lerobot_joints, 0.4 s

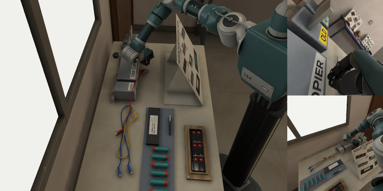R joints 60 91 -107 92 -111 95 -34, 149 -598 56, -36 3 -93, -73 -62 27, 0, tips 15 42 124, 24 51 126, 6 50 125, -10 40 62, -21 39 56. Torso joints 740. Base. Camera 825 388 1012, -39 -58 -71, -83 55 1
{"j1.pos": 60.3, "j2.pos": 91.0, "j3.pos": -107.1, "j4.pos": 91.5, "j5.pos": -111.1, "j6.pos": 94.7, "j7.pos": -34.4, "grip.pos": 0, "thumb_x.pos": 15.2, "thumb_y.pos": 42.5, "thumb_z.pos": 124.3, "index_x.pos": 23.9, "index_y.pos": 51.4, "index_z.pos": 125.6, "middle_x.pos": 6.0, "middle_y.pos": 50.3, "middle_z.pos": 125.4, "ring_x.pos": -9.7, "ring_y.pos": 40.3, "ring_z.pos": 61.7, "little_x.pos": -20.5, "little_y.pos": 39.4, "little_z.pos": 55.8, "t1.pos": 740.2, "forward.pos": 0.0, "left.pos": 0.0, "turn_left.pos": 0.0}

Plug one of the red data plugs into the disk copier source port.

{"j1.pos": 59.1, "j2.pos": 97.1, "j3.pos": -107.0, "j4.pos": 100.8, "j5.pos": -120.1, "j6.pos": 86.6, "j7.pos": -36.1, "grip.pos": 17, "thumb_x.pos": 15.3, "thumb_y.pos": 30.4, "thumb_z.pos": 123.9, "index_x.pos": 24.5, "index_y.pos": 63.5, "index_z.pos": 125.8, "middle_x.pos": 6.0, "middle_y.pos": 63.4, "middle_z.pos": 125.0, "ring_x.pos": -9.6, "ring_y.pos": 40.3, "ring_z.pos": 63.4, "little_x.pos": -20.5, "little_y.pos": 39.5, "little_z.pos": 57.4, "t1.pos": 740.2, "forward.pos": 0.0, "left.pos": 0.1, "turn_left.pos": 0.0}
